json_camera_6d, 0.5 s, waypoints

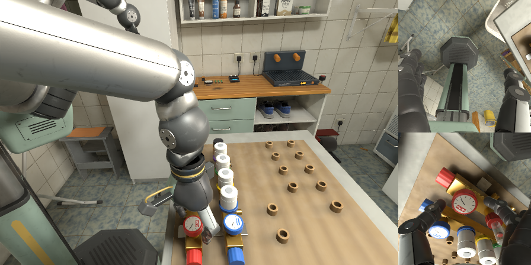R -13 192 430, 4 85 52, -67 -37 65, 62, tips 0 -41 145, 23 102 130, 0 39 146, -23 97 134. L -230 -195 809, 4 85 52, 72 34 -61, 126, tips 0 76 145, 23 -74 147, 0 -74 147, -23 -74 147. Base. Camera 482, -4 -85 -52
{"right": {"position": [-0.013, 0.192, 0.430], "rotation": [-0.744, 0.375, -0.552, -0.666, -0.366, 0.650], "gripper": 0.062, "thumb": [0.000, -0.041, 0.145], "index": [0.023, 0.102, 0.130], "middle": [0.000, 0.039, 0.146], "ring": [-0.023, 0.097, 0.134]}, "left": {"position": [-0.230, -0.195, 0.809], "rotation": [0.695, -0.397, 0.600, 0.718, 0.337, -0.609], "gripper": 0.126, "thumb": [0.000, 0.076, 0.145], "index": [0.023, -0.074, 0.147], "middle": [0.000, -0.074, 0.147], "ring": [-0.023, -0.074, 0.147]}, "base": [0.000, 0.000, 0.000]}

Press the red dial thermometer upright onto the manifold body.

{"right": {"position": [-0.014, 0.176, 0.421], "rotation": [-0.744, 0.375, -0.552, -0.666, -0.366, 0.650], "gripper": 0.062, "thumb": [0.000, -0.040, 0.145], "index": [0.023, 0.102, 0.130], "middle": [0.000, 0.039, 0.146], "ring": [-0.023, 0.102, 0.129]}, "left": {"position": [-0.230, -0.195, 0.809], "rotation": [0.695, -0.398, 0.600, 0.718, 0.337, -0.609], "gripper": 0.126, "thumb": [0.000, 0.076, 0.145], "index": [0.023, -0.074, 0.147], "middle": [0.000, -0.074, 0.147], "ring": [-0.023, -0.074, 0.147]}, "base": [0.000, 0.000, 0.000]}
